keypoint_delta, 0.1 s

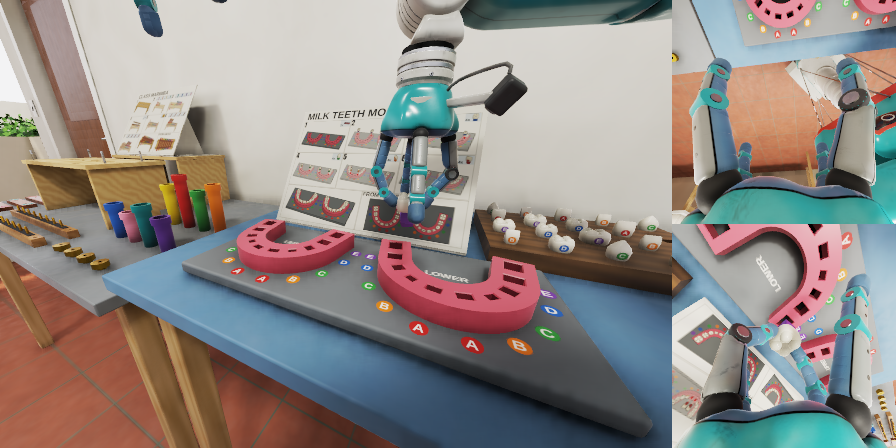R 96 66 287, -1 100 -1, -98 -1 22, 23, tips 0 -18 123, 82 0 120, 0 19 123, -76 0 121. L -158 -110 192, 0 100 0, 97 0 22, 126, tips 0 73 123, 73 0 123, 0 -73 123, -73 0 123. Base. Head -13 19. Camera 980, 0 33 94, 100 0 0

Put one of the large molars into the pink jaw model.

R490502503485499502514499498t500511495i503500498m500485493r499500500 L500500500500500500500500500 B500500500
